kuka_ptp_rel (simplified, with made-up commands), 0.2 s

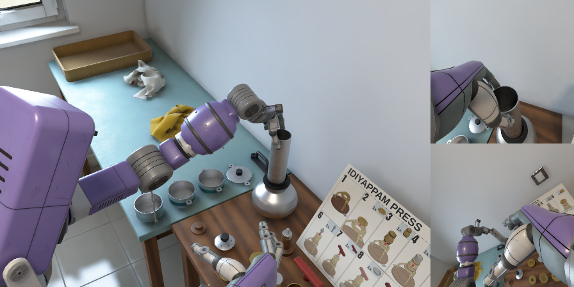R joints 82 48 -20 130 -96 62 -82, 423 -42 1314, -8 97 -23, 100 7 -5, 96, tips 15 -12 123, 21 106 124, 4 106 125, -13 107 122. L joints 98 28 -20 48 15 -79 53, 729 406 1116, 30 -20 -93, -59 -81 -1, 33, tips 15 -14 124, 14 -78 125, 6 -45 63, -11 -43 55. Torso joints 455. Camera 279 -441 1855, 22 75 -63, 96 -30 -1

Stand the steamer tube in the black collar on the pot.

L: PTP_REL {A1 -0.84, A2 0.05, A3 0.13, A4 0.30, A5 -0.02, A6 0.49, A7 0.23}
L: GRIP(17.4)
